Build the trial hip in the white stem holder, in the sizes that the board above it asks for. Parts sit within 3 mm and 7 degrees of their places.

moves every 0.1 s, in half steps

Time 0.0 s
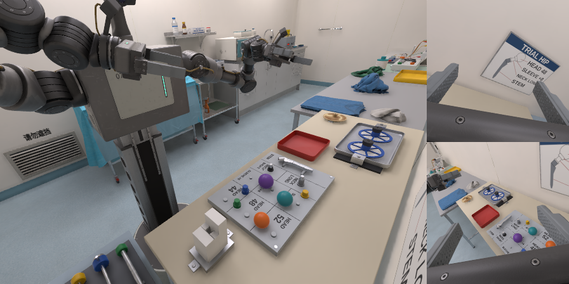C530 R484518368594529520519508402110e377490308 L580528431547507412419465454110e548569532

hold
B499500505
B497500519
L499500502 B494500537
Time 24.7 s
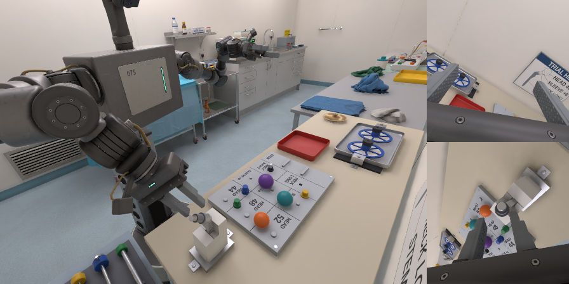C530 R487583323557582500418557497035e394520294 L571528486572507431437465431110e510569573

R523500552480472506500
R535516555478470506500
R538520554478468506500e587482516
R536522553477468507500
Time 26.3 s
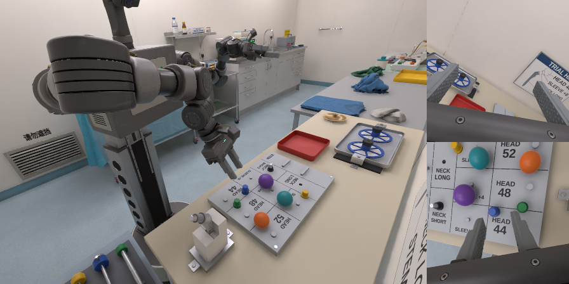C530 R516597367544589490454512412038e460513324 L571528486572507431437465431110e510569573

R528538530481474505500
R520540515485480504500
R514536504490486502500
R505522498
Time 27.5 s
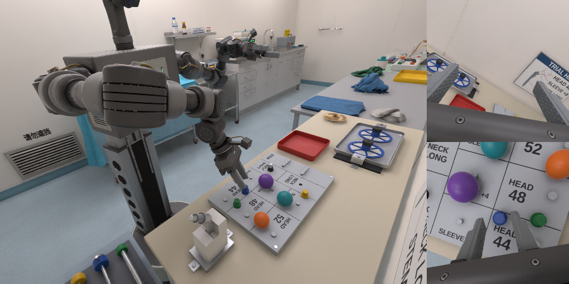C530 R521612370544589486469500405038e468524331 L571528486572507431437465431110e510569573

R508530497
R503518499
hold
hold
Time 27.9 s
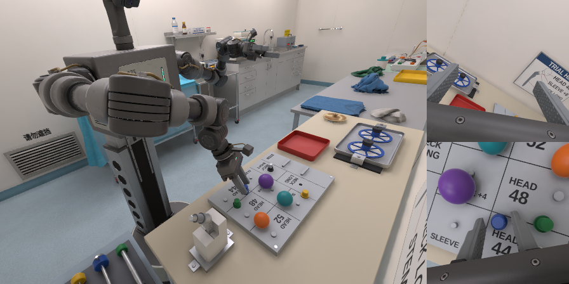C530 R522617370544589486469500405038e469527331 L571528486572507431437465431110e510569573

R500498500500500500463
hold
hold
hold
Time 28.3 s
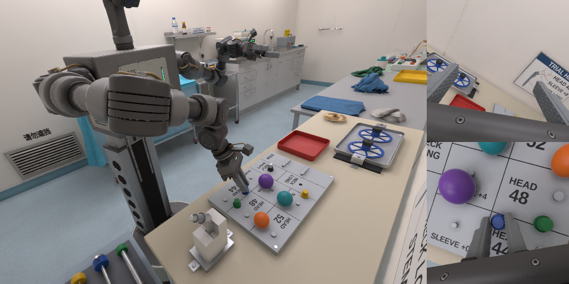C530 R523617370544589486469500405017e469527331 L571528486572507431437465431110e510569573

hold
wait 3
R500484500
R497466497503502499500
R489446484507510499500
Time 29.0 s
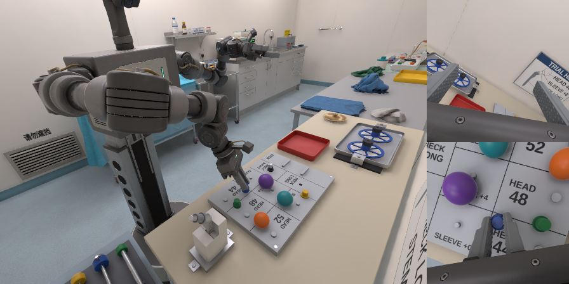C530 R523614370544589486469500405017e468525330 L572528486572507431437465431110e510569573

R478436471512518497500
R467434460519524495500
R464440454522528494500
R461444448525530493500e426466439
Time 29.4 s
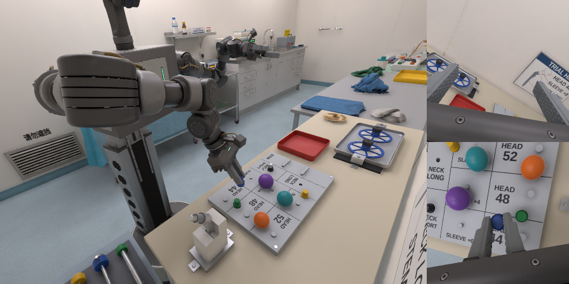C530 R517601362545589490454513412017e458517320 L571528486572507431437465431110e510569573

R463444449525530493500
R462444451524530495500
R462446451522528494500
R461448448522530494500
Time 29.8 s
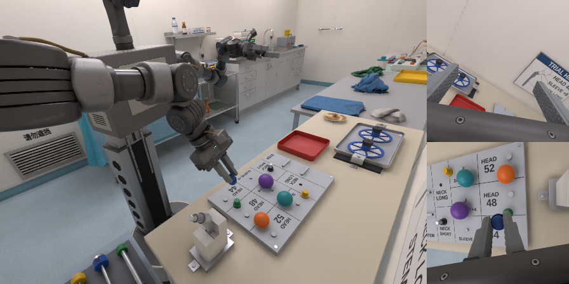C530 R509590352547588495438529427017e441511309 L571528486572507431437465431110e510569572

R460454446525530493500
R459460443525530493500
R458464442524530495500
R456470441522530494500
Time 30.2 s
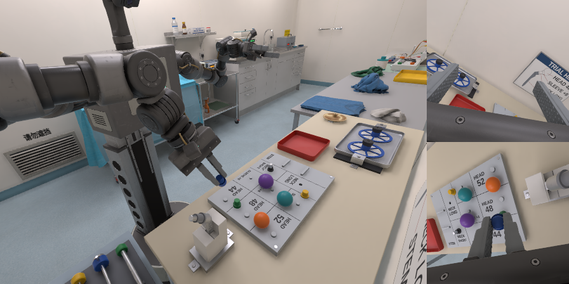C530 R500581340551586499426543448017e421511300 L571528486572507431437465431110e510569572

R457476440523530493500
R455484437525528493500e398514479
R453488434524528495500e398516484
R451490433524530495500
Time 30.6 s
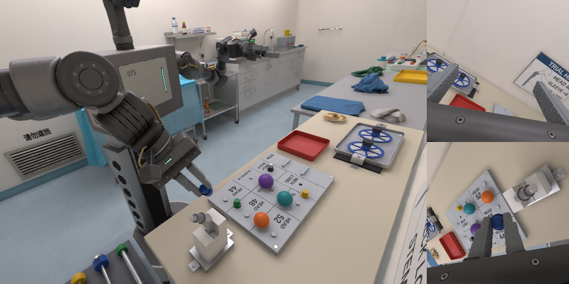C530 R491577327555584503420553473017e400514296 L571528486572507431437465431110e510569573

R452494435522530494500
R457500440522528494500
R462508446520526494500
R476520465515520496500
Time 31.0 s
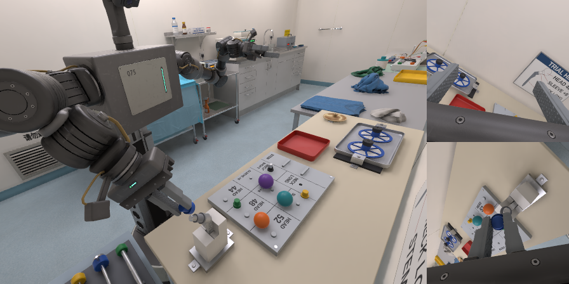C530 R482577315559581504419559498017e382520295 L571528486572507431437465431110e510569573

R489530484508512497500
R500522496503506499500
hold
hold
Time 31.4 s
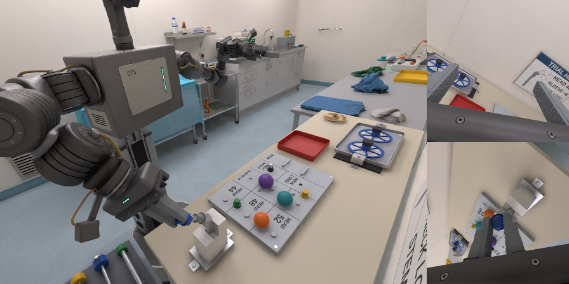C530 R481581313560580504420560506017e379523295 L572528486572507431437465431110e510569573

hold
hold
R501502503
R504506506503498499500
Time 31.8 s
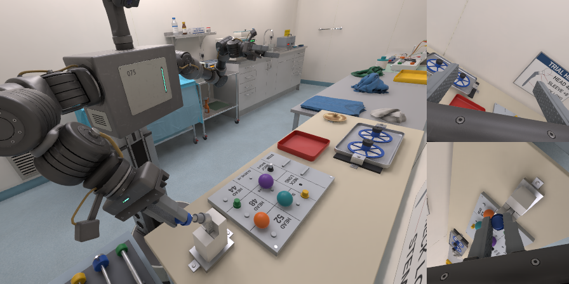C530 R481581313560580504420560505017e380523295 L571528486572507431437465431110e510569573

R506508507
R506506507
R507506505
R507508505
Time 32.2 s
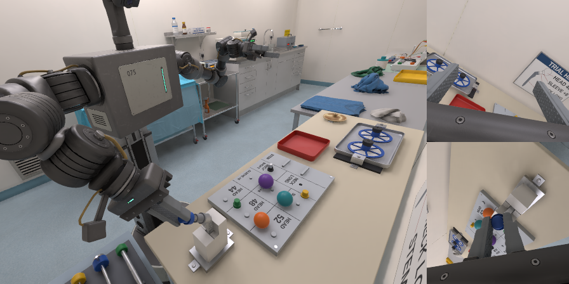C530 R482582314560579505420560505017e381524295 L571528486572507431437465431110e510569573

R507508505
R504510506
R506514507
R508516508
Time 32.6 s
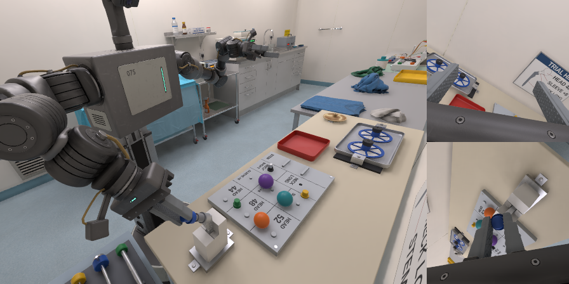C530 R483582315562579505421561506017e381524295 L571528486572507431437465431110e510569572

R503502499500500500500
R498502499501498503500
hold
hold
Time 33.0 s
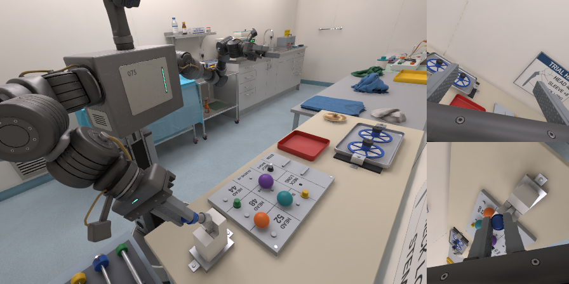C530 R483583315561579505421561505017e381524295 L572528486572507431437465431110e510569573

hold
hold
R501500498
hold
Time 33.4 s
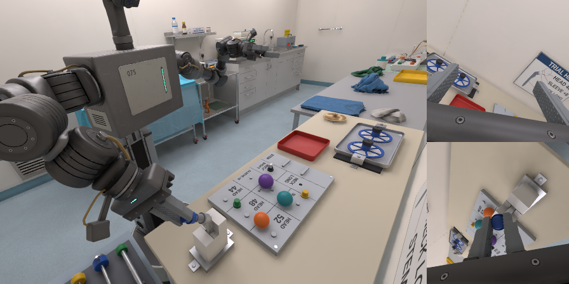C530 R483583315561579505421561505017e381524295 L571528486572507431437465431110e510569573

R499504502499500502500
R502508505
R505510504
R507508505
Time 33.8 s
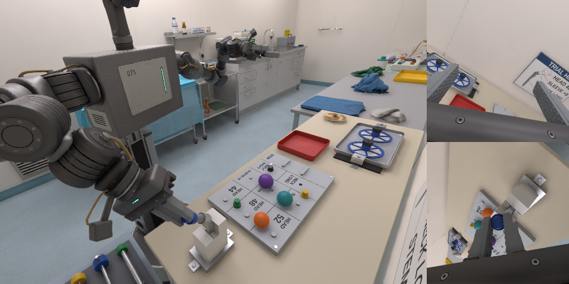C530 R483584315560580505420560505017e382525295 L571528486572507431437465431110e510569573

R507508505500502500500
R507508505499502502500
R503508503
hold
